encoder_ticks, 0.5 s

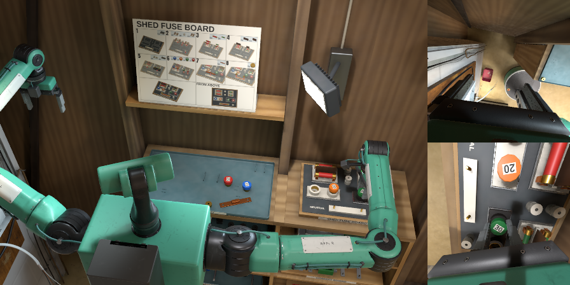R joints 77 84 -72 85 -92 95 73, 505 -661 60, 0 0 -100, 95 30 0, 33. L joints 152 63 -126 90 116 -111 24, 499 476 342, 0 0 -100, 0 -100 0, 110. Torso joints 504. Base. Camera -673 -312 1387, 71 12 -69, 15 -99 -2
2927,3000,1230,3012,1003,3129,2880,33,3773,2761,616,3074,3364,789,2317,110,504,0,0,2048

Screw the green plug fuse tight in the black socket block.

2913,2998,1246,3011,1000,3133,3279,0,3773,2761,615,3074,3364,789,2317,110,504,0,0,2048
